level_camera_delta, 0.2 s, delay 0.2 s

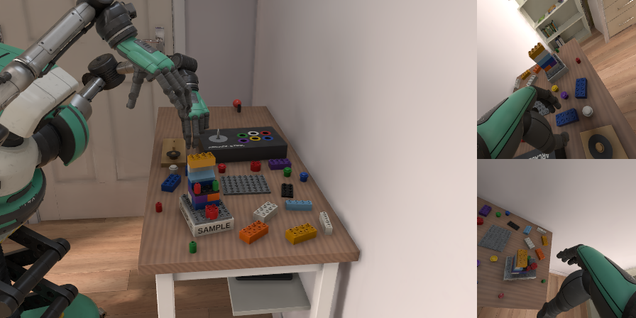R -152 251 773, 0 100 0, 98 0 -18, 96, tips 15 -12 123, 21 106 124, 4 106 125, -13 107 122, -28 104 102. L -127 443 1057, 0 100 0, -35 0 94, 45, tips 15 -17 124, 24 -77 125, 6 -77 125, -10 -40 66, -21 -39 60. Base. Camera 537, 2 43 90, 100 -4 0

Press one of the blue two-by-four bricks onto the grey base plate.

R500500500 L524542475499523499501t500500500i500500500m500500500r500500500l500500500
